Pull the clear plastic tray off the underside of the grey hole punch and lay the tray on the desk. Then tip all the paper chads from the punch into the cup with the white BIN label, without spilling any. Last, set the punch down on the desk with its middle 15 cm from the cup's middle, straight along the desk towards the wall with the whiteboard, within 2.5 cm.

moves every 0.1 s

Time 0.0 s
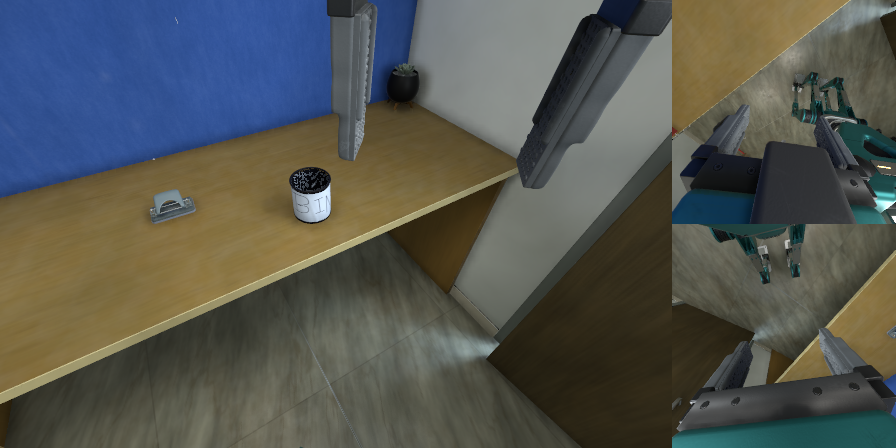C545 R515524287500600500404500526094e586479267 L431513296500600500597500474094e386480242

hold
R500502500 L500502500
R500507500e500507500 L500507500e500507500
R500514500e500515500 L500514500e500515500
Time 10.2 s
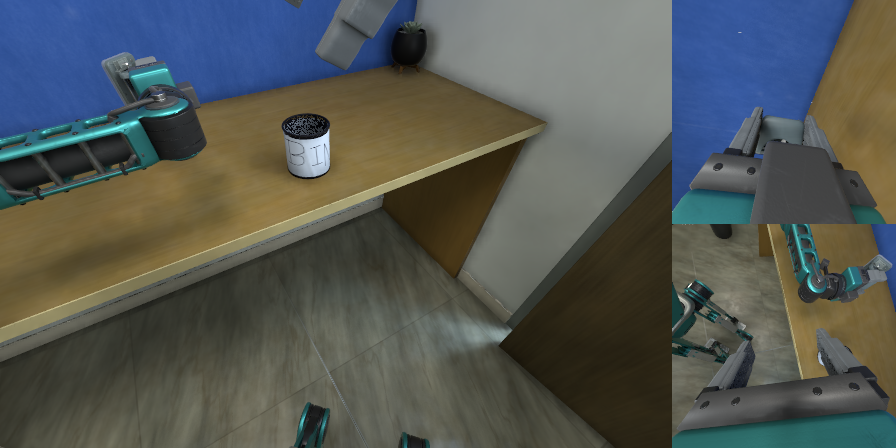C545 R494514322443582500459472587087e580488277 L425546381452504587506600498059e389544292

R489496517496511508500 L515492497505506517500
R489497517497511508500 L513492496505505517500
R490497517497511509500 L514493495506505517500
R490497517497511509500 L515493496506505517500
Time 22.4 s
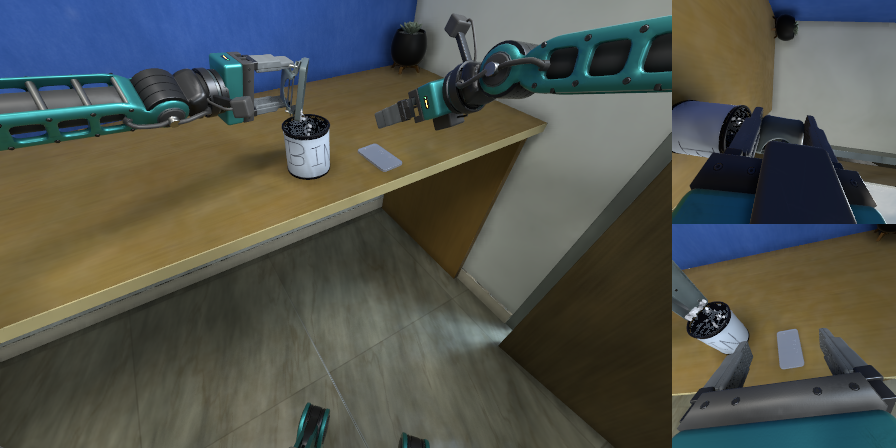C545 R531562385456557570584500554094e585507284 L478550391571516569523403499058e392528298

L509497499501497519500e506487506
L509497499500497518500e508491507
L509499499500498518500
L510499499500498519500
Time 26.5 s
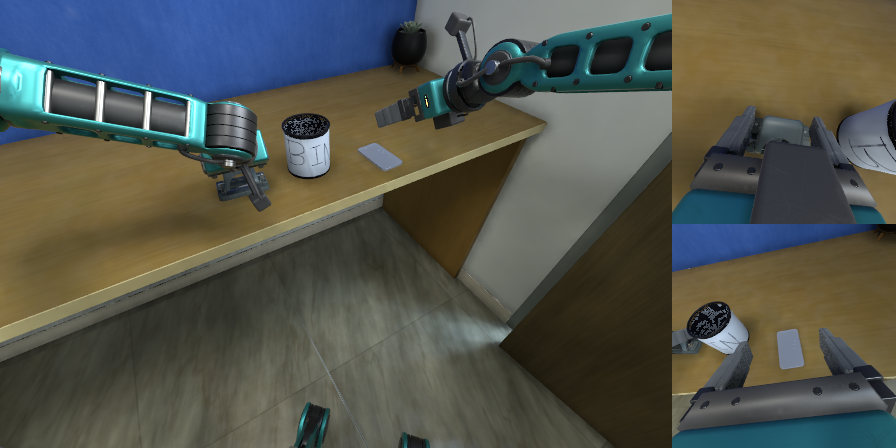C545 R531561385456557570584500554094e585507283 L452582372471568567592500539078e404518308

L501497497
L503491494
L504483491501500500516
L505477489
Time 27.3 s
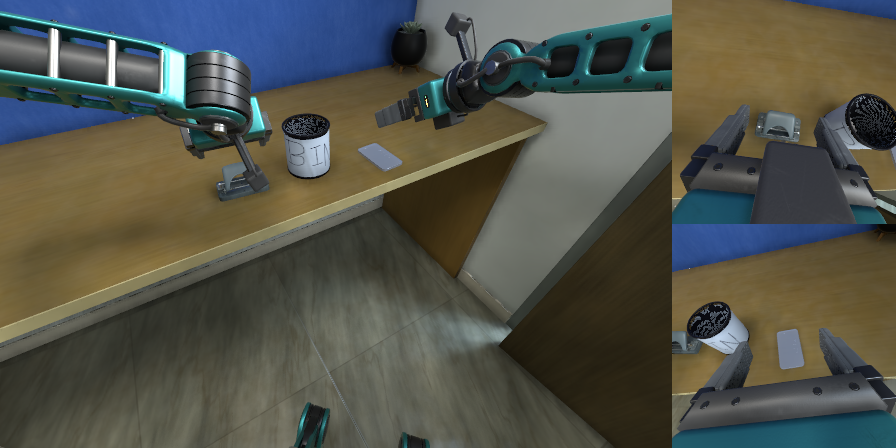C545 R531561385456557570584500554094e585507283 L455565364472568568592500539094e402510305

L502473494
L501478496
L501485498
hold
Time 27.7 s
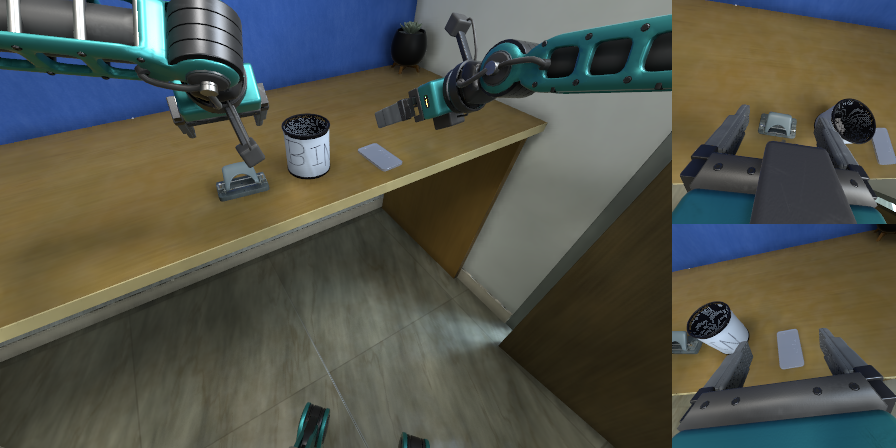C545 R531561385456557570584500554094e585507283 L455555362471568568592500539094e401507304

hold
hold
hold
hold
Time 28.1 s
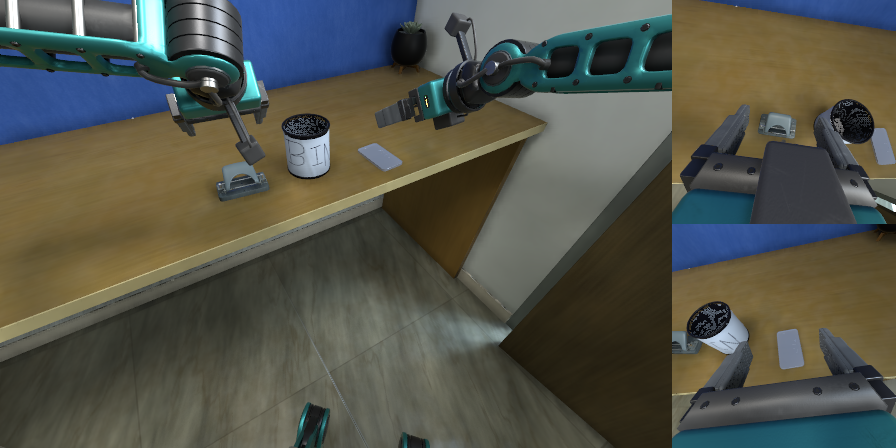C545 R531561385456557570584500554094e585507283 L455555362471568568592500539094e402507304

hold
hold
hold
hold
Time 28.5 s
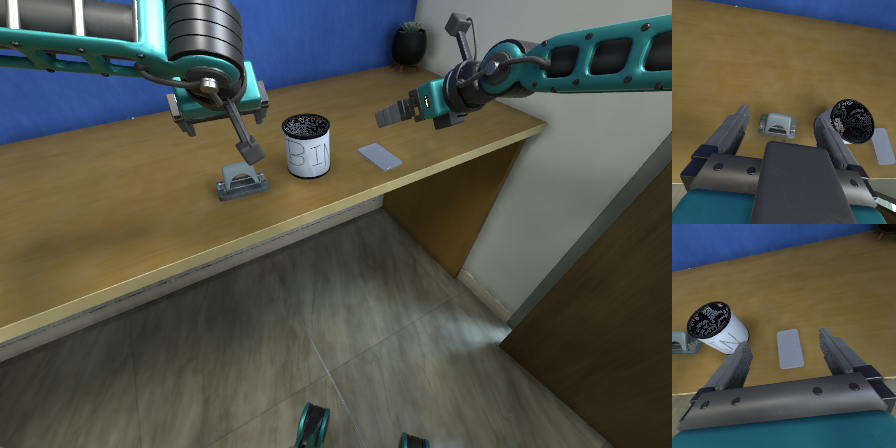C545 R531561385456557570584500554094e585507283 L455555362471568568592500539094e402507304

done
